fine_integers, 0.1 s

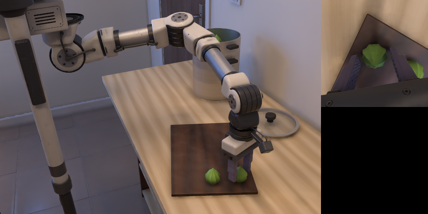R 562 -472 38, 0 0 -100, -96 -27 0, 52. Base. Camera 94 -1033 644, 35 80 -48, 90 -43 -6
56184,-47216,3832,24969,-19009,36,5164,0,0,0

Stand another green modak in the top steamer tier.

56175,-47205,2993,24968,-19021,63,5164,-19,-3,0
